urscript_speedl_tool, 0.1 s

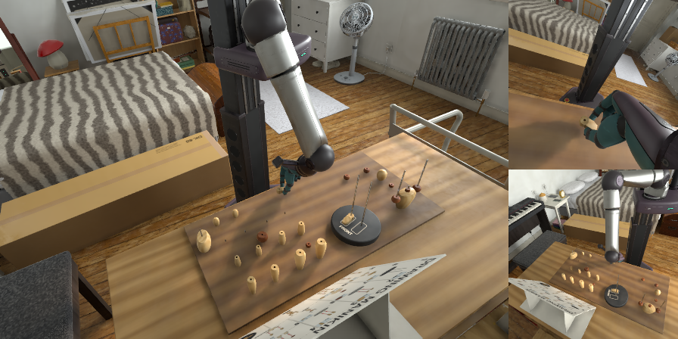R 42 682 706, -25 97 -6, -21 0 98, 6, tips 15 31 124, 16 61 125, 7 44 67, -10 41 60, -21 40 54. Base. Camera 721, -5 64 76, 100 8 0

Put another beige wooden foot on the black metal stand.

speedl(in_tool([-0.006, -0.050, -0.104, 0.23, -0.01, -0.84]), a=5)
rq_move(255)
set_thumb([0.000, 0.000, 0.000])
set_index([0.000, 0.000, 0.000])
set_middle([0.000, 0.000, 0.000])
set_ring([0.000, 0.000, 0.000])
set_little([0.000, 0.000, 0.000])
set_base([0.000, 0.000, 0.00])
